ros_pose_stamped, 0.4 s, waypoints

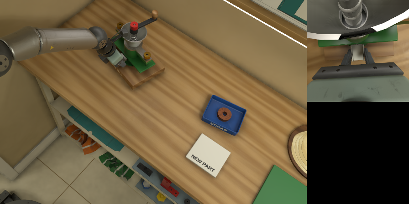R 795 7 55, 42 -11 -90, -26 -97 0, 36. Base. Camera 225 -476 1052, 44 23 -87, 60 -79 10
pose: {position: {x: 0.7951, y: 0.0070, z: 0.0553}, orientation: {x: 0.966, y: -0.127, z: 0.223, w: 0.029}}
gripper: {position: 0.0359}
base: {forward: 0.0000, left: 0.0000, turn_left: 0.000}

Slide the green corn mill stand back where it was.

pose: {position: {x: 0.8222, y: 0.0070, z: 0.0561}, orientation: {x: 0.964, y: -0.120, z: 0.237, w: 0.028}}
gripper: {position: 0.0258}
base: {forward: 0.0000, left: -0.0002, turn_left: 0.000}
